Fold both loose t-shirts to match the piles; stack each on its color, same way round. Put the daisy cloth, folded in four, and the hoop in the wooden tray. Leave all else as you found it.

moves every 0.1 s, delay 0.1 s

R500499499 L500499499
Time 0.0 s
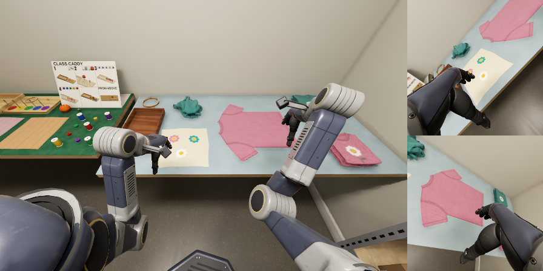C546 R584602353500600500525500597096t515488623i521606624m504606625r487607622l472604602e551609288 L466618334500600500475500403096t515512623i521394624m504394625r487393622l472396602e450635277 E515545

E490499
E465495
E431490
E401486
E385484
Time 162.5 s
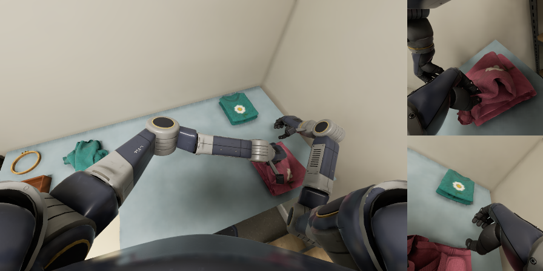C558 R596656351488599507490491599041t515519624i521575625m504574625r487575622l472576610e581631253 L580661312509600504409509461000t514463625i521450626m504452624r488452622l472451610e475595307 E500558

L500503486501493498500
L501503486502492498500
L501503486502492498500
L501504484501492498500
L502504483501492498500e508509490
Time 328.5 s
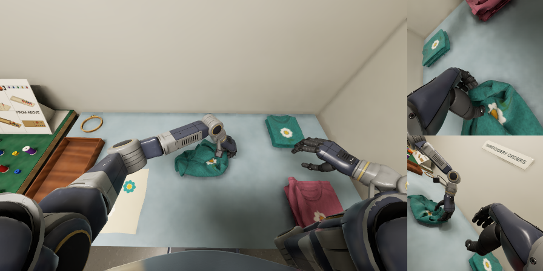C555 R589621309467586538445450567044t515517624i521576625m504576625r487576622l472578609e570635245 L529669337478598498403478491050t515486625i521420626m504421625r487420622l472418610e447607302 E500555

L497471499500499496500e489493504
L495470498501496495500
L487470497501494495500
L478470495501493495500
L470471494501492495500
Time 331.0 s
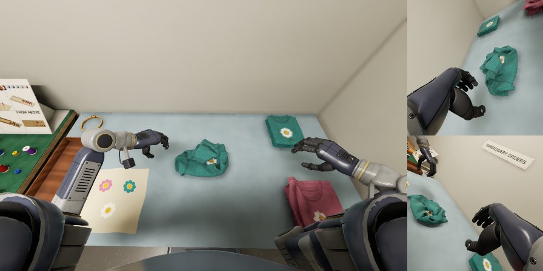C555 R590621309467587538445450567044t515517624i521576625m504576625r487576622l472578609e571635245 L458642327507600506424509436050t515486625i521420626m504421625r487420622l472418610e408620242 E500555

L500500499
hold
R499500500t500503500i500499500r500498500l500499500 L500500499500499500500t500498500i500501500m500501500r500505500l500505500
R497500502499500500500t501510499i500495499m501498500 L500499500500497500500t500490499i500505499m500503499
R496501505499499499500t500504500i500498500m501500500 L501499501500496500500t500497500i500504500m500504500r500503500l500501500
R495502507498499499500t500509499i500495500m500497500 L502500501500496499500t500493499i500504500m500503500r500501500l500501500
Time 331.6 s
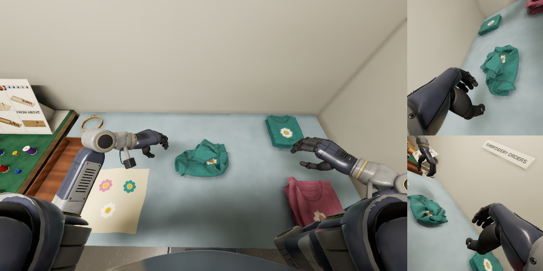C555 R589621310467587537445451567037t516523624i521573625m504575625r487575622l472578609e571635245 L458642327506600505425508434042t515480624i521424625m504423625r487424622l472423610e408621242 E500555

R494502509498499499500t499496501i500501501m500499501 L502500501500495499500t501482496i500510499m500506499
R492502510498499498500 L502500501499493499500t500497500i500502500m500501500
R491503511497499498500m500501500 L502501502499492500500t500507501i500498500
R490503513496499498500 L502501502499491500500
R489504515496499498500 L503501502499490499500
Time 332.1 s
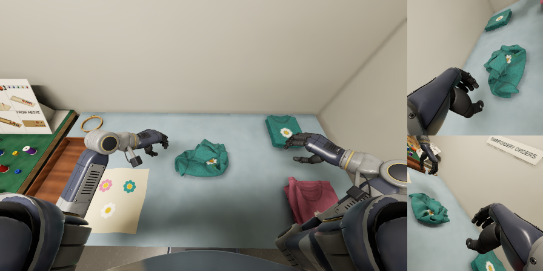C555 R585623316469590532441456568039t514520625i521574626m504574625r487575622l472578609e572634246 L459643329507600505434508425036t515477624i521427625m504426625r487424622l472423610e410622242 E500555

R487504516496499498500 L504502503499490499500
R486504516496498498500 L504503504499489499500
R485505517496498498500 L504504503499488499500
R485506518496498497500 L504504503499488500500
R485506518496498497500 L504504504499488500500
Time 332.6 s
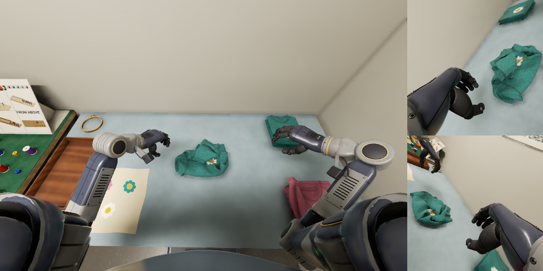C555 R577626325472593523438464569040t514520625i521574626m504575625r487575622l472578609e575634248 L461644331508600504451507413040t515480624i521426625m504426625r487424622l472423610e416626241 E500555

R485506517496499498500 L505506504499488499500
R485506517495499498500 L505507503499488499500
R484506517495498497500 L504506503499488500500
R484506517496498497500 L505506504499488500500
R484506517496498498500 L505508504499488499500
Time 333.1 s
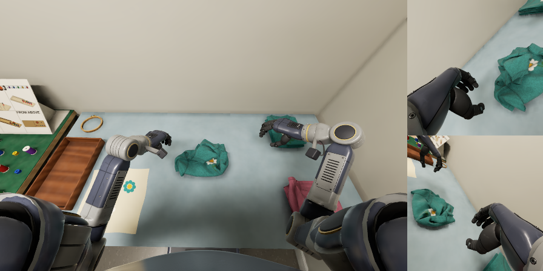C555 R569630335476596513433474570040t514520625i521574626m504575625r487575622l472577609e579632254 L463648333508600503472505404040t515480624i521426625m504426625r487424622l472423610e425630241 E500555

R484507516496498498500 L505509503499488499500e515506500
R484507516496498497500 L505509503499488499500e515505501
R484506516496499497500 L505509504499488499500
R484506515497499498500 L505509504499488499500
R484507515498499498500 L505510503499487500500
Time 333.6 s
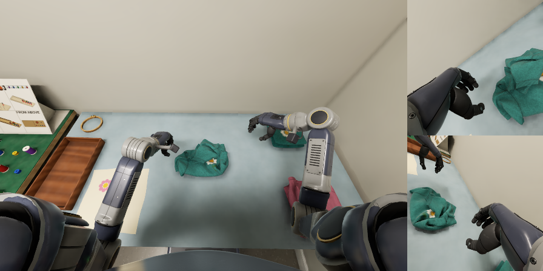C555 R561634344481598504430484570040t514520625i521574626m504575625r487575622l472577609e583629261 L466653336509600503495504400040t515480624i521426625m504426625r487424622l472423610e434633241 E500555

R483508515498498498500 L505510503499487500500
R483508515499498498500 L506510504499488499500
R483508514499499498500e504494513 L505511504499488499500
R482508514498499497500 L505512503499488499500
R482508514498499497500 L505513504498488499500
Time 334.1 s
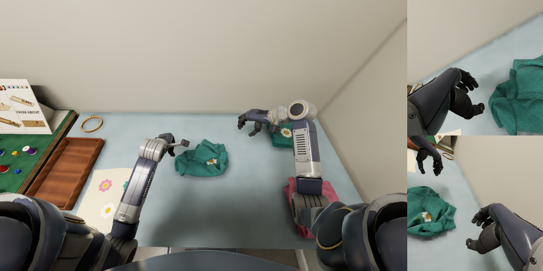C555 R552638352485599500427489568040t514520625i521574626m504575625r487575622l472577609e585626268 L469659338510599503519501402040t515480624i521426625m504426625r487424622l472423610e444635241 E500555

R482508514499499498500 L506515505498488499500
R483508514499498498500 L507517505498488499500
R483508513499498498500 L507520505498489499500
R484508511498499498500 L506521505499489500500
R486507510499499498500 L505521503499490500500
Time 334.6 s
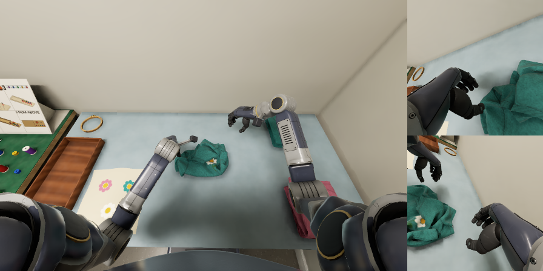C555 R542643360489599495425495566040t514520625i521574626m504575625r487575622l472577609e585623277 L473668342511599501540497408040t515480624i521426625m504426625r487424622l472423610e439634249 E500555

R487506509499499499500 L503520501499492499500
R488506508499499499500 L501518500499495499500
R490505507 L500517499500497500500
R491504506500500499500 L500515499
R492503504499500499500 L500514498500500500500
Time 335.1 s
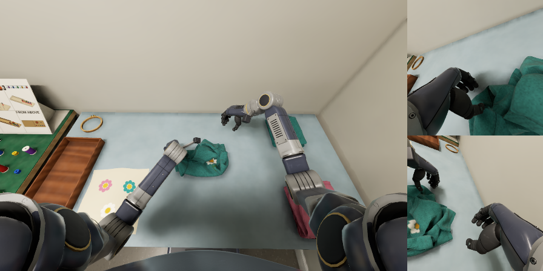C555 R536647365492599493424498565040t514520625i521574626m504575625r487575622l472577609e583620283 L474679342511599501550495414040t515480624i521426625m504426625r487424622l472423610e439634252 E500555

R494503503499499499500 L500511498e497499502
R496502502 L500507499e497498503
L499504499
L500503498
hold
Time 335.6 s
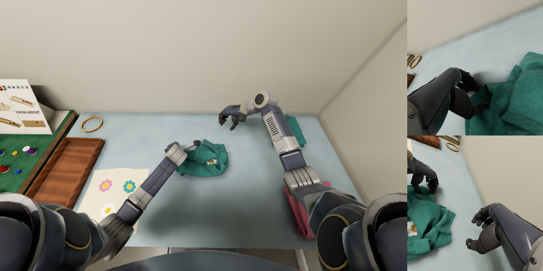C555 R534649367493599492423500564040t514520625i521574626m504575625r487575622l472577609e581619286 L474683343511599501550496413039t515481624i521426625m504427624r487425622l472423610e439634252 E500555

Lm499498502r500501499
Lt500495500i500504500m499503501r500506500l500504500
L501502497m500503501
L502503495i500504500m500503501r500505500l500504500
L502503494t500496500i500504500m500504501r500506500l500505500
L502503494i500504500r500506500
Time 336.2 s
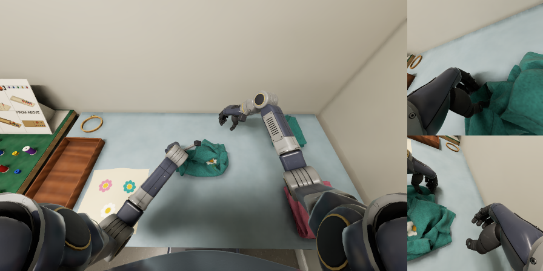C555 R534649367493599492423500564040t514520625i521574626m504575625r487575622l472577609e581619286 L474683342511599502550496413031t515476624i521431625m504430625r487431622l472428610e439634251 E500555

L502503494t500497500i500504500m500504500r500505500l500506500
L503503494t499496500i500504500m500504500r500506500l501506500
Li500504500m500504501r500506500l501506500
L502502495t500496500i500504500m500503501r500506500l500506500
L502502494t500496500i500504500m500503501r500506500l500506500
